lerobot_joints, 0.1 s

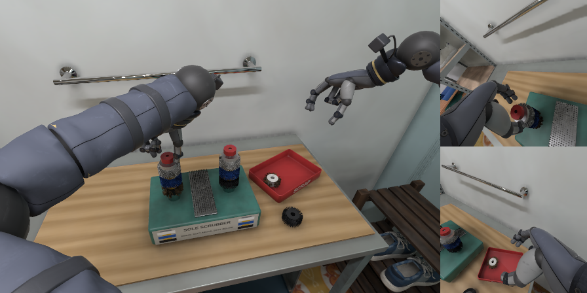R joints 90 51 -68 102 -97 70 -126, 577 -145 282, -5 43 -90, 99 11 0, 65, tips 15 7 124, 24 86 125, 7 86 125, -10 40 66, -21 39 59. L joints 109 45 -98 101 67 -97 95, 586 264 226, 0 1 -100, -73 -69 -1, 46, tips 15 -16 125, 24 -77 125, 6 -77 125, -10 -40 66, -21 -39 59. Torso joints 625. Base. Camera 131 268 576, 77 -23 -60, -29 -96 0
{"right_j1.pos": 90.2, "right_j2.pos": 50.8, "right_j3.pos": -67.7, "right_j4.pos": 102.1, "right_j5.pos": -96.5, "right_j6.pos": 69.6, "right_j7.pos": -125.5, "right_grip.pos": 67, "right_thumb_x.pos": 15.1, "right_thumb_y.pos": 6.7, "right_thumb_z.pos": 124.2, "right_index_x.pos": 23.9, "right_index_y.pos": 86.1, "right_index_z.pos": 125.3, "right_middle_x.pos": 6.7, "right_middle_y.pos": 86.4, "right_middle_z.pos": 125.2, "right_ring_x.pos": -9.8, "right_ring_y.pos": 40.2, "right_ring_z.pos": 65.8, "right_little_x.pos": -21.0, "right_little_y.pos": 39.2, "right_little_z.pos": 59.3, "left_j1.pos": 108.7, "left_j2.pos": 45.0, "left_j3.pos": -98.2, "left_j4.pos": 100.6, "left_j5.pos": 66.6, "left_j6.pos": -97.2, "left_j7.pos": 95.0, "left_grip.pos": 48, "left_thumb_x.pos": 15.1, "left_thumb_y.pos": -16.2, "left_thumb_z.pos": 124.6, "left_index_x.pos": 23.5, "left_index_y.pos": -77.2, "left_index_z.pos": 125.4, "left_middle_x.pos": 5.9, "left_middle_y.pos": -77.2, "left_middle_z.pos": 125.4, "left_ring_x.pos": -9.6, "left_ring_y.pos": -40.5, "left_ring_z.pos": 65.6, "left_little_x.pos": -21.4, "left_little_y.pos": -39.5, "left_little_z.pos": 59.2, "t1.pos": 624.9, "forward.pos": 0.0, "left.pos": 0.0, "turn_left.pos": 0.0}

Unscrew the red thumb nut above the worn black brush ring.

{"right_j1.pos": 90.2, "right_j2.pos": 50.8, "right_j3.pos": -67.7, "right_j4.pos": 102.0, "right_j5.pos": -96.5, "right_j6.pos": 69.5, "right_j7.pos": -125.6, "right_grip.pos": 67, "right_thumb_x.pos": 15.1, "right_thumb_y.pos": 6.0, "right_thumb_z.pos": 124.2, "right_index_x.pos": 23.9, "right_index_y.pos": 86.3, "right_index_z.pos": 125.3, "right_middle_x.pos": 6.7, "right_middle_y.pos": 86.2, "right_middle_z.pos": 125.2, "right_ring_x.pos": -9.8, "right_ring_y.pos": 40.8, "right_ring_z.pos": 65.3, "right_little_x.pos": -21.5, "right_little_y.pos": 39.8, "right_little_z.pos": 59.2, "left_j1.pos": 108.2, "left_j2.pos": 44.2, "left_j3.pos": -98.2, "left_j4.pos": 97.4, "left_j5.pos": 66.1, "left_j6.pos": -96.1, "left_j7.pos": 93.0, "left_grip.pos": 49, "left_thumb_x.pos": 14.8, "left_thumb_y.pos": -15.8, "left_thumb_z.pos": 124.8, "left_index_x.pos": 23.7, "left_index_y.pos": -76.6, "left_index_z.pos": 125.3, "left_middle_x.pos": 6.0, "left_middle_y.pos": -77.3, "left_middle_z.pos": 125.4, "left_ring_x.pos": -9.6, "left_ring_y.pos": -40.6, "left_ring_z.pos": 65.3, "left_little_x.pos": -21.3, "left_little_y.pos": -39.6, "left_little_z.pos": 59.3, "t1.pos": 624.9, "forward.pos": 0.0, "left.pos": 0.0, "turn_left.pos": 0.0}
